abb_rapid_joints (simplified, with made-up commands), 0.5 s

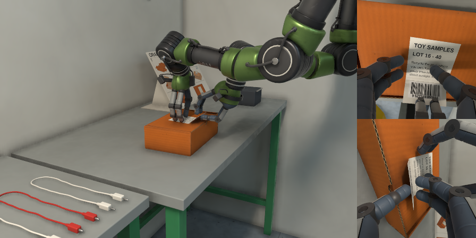R joints -38 -2 103 -8 -92 42, 502 -8 106, 79 -7 -61, 61 -5 79, 6, tips 0 -16 142, 12 7 144, -12 6 145. L joints -16 18 80 39 -87 105, 562 11 97, 1 -1 -100, -5 -100 1, 39, tips 0 29 147, 12 -27 147, -12 -27 147. Torso joints 709. Base. Camera 153 983 387, 38 -88 -28, -92 -40 -1
T_ROB_R: MoveAbsJ [-38.0,-2.5,102.9,-8.4,-91.5,42.1], v10, fine, tool0;
T_ROB_R: g_MoveTo 5.6;
T_ROB_R: Set_thumb [0.0,-16.4,142.0];
T_ROB_R: Set_index [11.5,7.1,144.3];
T_ROB_R: Set_middle [-11.5,5.5,144.6];
T_ROB_L: MoveAbsJ [-15.9,18.5,80.0,39.1,-87.2,105.0], v10, fine, tool0;
T_ROB_L: g_MoveTo 38.9;
T_ROB_L: Set_thumb [0.0,29.1,146.5];
T_ROB_L: Set_index [11.5,-26.7,146.9];
T_ROB_L: Set_middle [-11.5,-27.0,147.0];
Set_torso [709.1];
Set_base [0.0,0.0,0.0];

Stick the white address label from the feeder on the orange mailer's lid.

T_ROB_R: MoveAbsJ [-37.2,-1.6,101.8,-8.3,-91.2,41.3], v10, fine, tool0;
T_ROB_R: g_MoveTo 5.8;
T_ROB_R: Set_thumb [0.0,-16.6,143.2];
T_ROB_R: Set_index [11.5,7.5,144.4];
T_ROB_R: Set_middle [-11.5,5.4,144.6];
T_ROB_L: MoveAbsJ [-14.3,21.7,73.0,41.9,-85.0,100.9], v60, fine, tool0;
T_ROB_L: g_MoveTo 37.3;
T_ROB_L: Set_thumb [0.0,28.0,145.5];
T_ROB_L: Set_index [11.5,-25.8,147.0];
T_ROB_L: Set_middle [-11.5,-26.7,146.3];
Set_base [0.1,0.0,0.0];
